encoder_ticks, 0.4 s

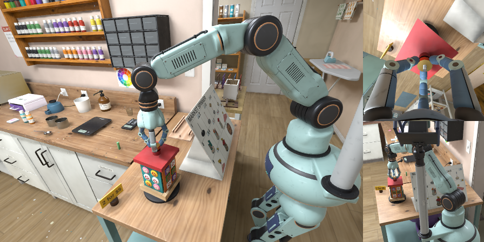R joints -29 37 70 -2 69 -148, 525 293 225, 0 0 -100, -100 2 0, 26, tips 0 -19 146, 19 12 146, -19 11 146. Torso joints 315. Base. Camera 239 721 603, 33 -81 -49, -93 -35 -5
1713,2464,2845,2020,2836,360,26,0,-19,146,19,12,146,-19,11,146,315,0,0,2048

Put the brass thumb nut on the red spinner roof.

1714,2462,2848,2022,2835,800,11,0,-8,142,4,4,139,-5,4,139,315,0,0,2048
